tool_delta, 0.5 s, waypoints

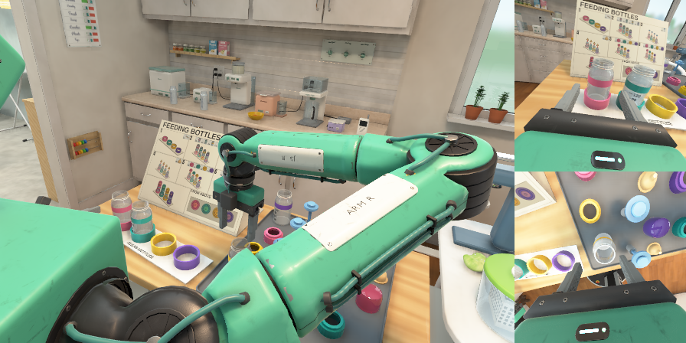R -22 431 599, 0 100 1, 83 0 -55, 72. L -411 512 745, 55 9 83, 83 1 -56, 76. Base. Camera 585, 3 42 91, 100 -6 0

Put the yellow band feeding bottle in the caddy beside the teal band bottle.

R502512509 L500500500500500500500
